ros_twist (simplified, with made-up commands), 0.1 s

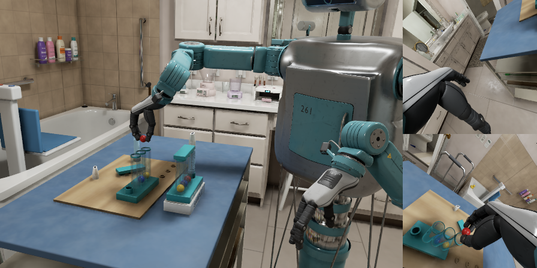R 545 -329 953, 0 0 -100, 41 -91 0, 16, tips 15 31 124, 23 62 125, 6 62 125. L 419 215 878, 0 0 -100, -100 0 0, 96, tips 15 12 123, 21 -106 124, 4 -106 125. Base. Camera 970 559 1267, -56 -77 -29, -81 58 4

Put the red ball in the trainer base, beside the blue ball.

right_twist: {linear: {x: 0.114, y: 0.106, z: -0.028}, angular: {x: 0.00, y: 0.00, z: 0.00}}
right_gripper: {position: 0.001}
right_thumb: {thumb_x: 0.000, thumb_y: 0.000, thumb_z: 0.000}
right_index: {index_x: 0.000, index_y: 0.000, index_z: 0.000}
right_middle: {middle_x: 0.000, middle_y: 0.000, middle_z: 0.000}
left_twist: {linear: {x: 0.000, y: 0.000, z: 0.000}, angular: {x: 0.00, y: 0.00, z: 0.00}}
left_gripper: {position: 0.096}
left_thumb: {thumb_x: 0.000, thumb_y: 0.000, thumb_z: 0.000}
left_index: {index_x: 0.000, index_y: 0.000, index_z: 0.000}
left_middle: {middle_x: 0.000, middle_y: 0.000, middle_z: 0.000}
cmd_vel: {linear: {x: 0.000, y: 0.000}, angular: {z: 0.00}}
